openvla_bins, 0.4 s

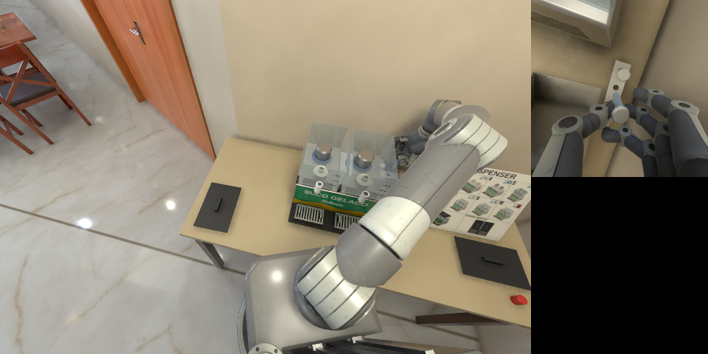R 619 -83 994, 0 49 87, 1 -87 49, 11, tips 0 -19 176, 30 31 178, 0 15 177, -30 -16 152. Base. Camera 921, 0 -57 -82

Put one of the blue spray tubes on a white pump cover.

128 108 100 128 128 128 0 128 128 128 128 128 128 128 128 128 128 128 128 128 128 128
